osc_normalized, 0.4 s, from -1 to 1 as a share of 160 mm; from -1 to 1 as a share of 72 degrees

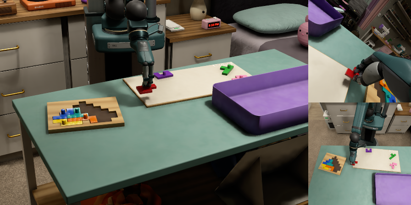R 664 16 75, 0 0 -100, 100 0 0, 5, tips 16 37 124, 23 57 125, 6 56 126. Camera 2045 -248 712, -87 18 -45, 20 98 1

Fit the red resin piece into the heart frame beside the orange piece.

[0.417, -0.582, -0.008, -0.007, -0.004, -0.100, 1.00, 0.000, 0.008, -0.002, 0.004, -0.006, 0.000, 0.001, -0.008, -0.003]
